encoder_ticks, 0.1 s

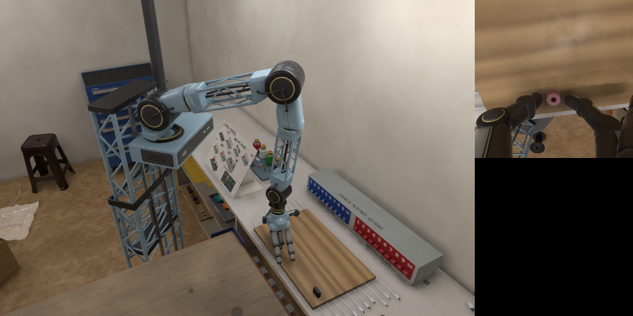R joints -2 68 3 118 20 -6 39, 530 39 45, -1 1 -100, 55 -83 -1, 35, tips 0 -30 176, 30 124 157, 0 28 178, -30 125 157. Torso joints 797. Base. Camera 759 -1016 1156, -30 79 -53, 94 34 -2
2026,2821,2077,3392,2275,1982,2496,35,0,-30,176,30,124,157,0,28,178,-30,125,157,797,0,0,2048

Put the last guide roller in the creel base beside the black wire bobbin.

2027,2826,2078,3389,2274,1979,2496,35,0,-31,176,30,124,158,0,27,178,-30,125,156,797,0,0,2048
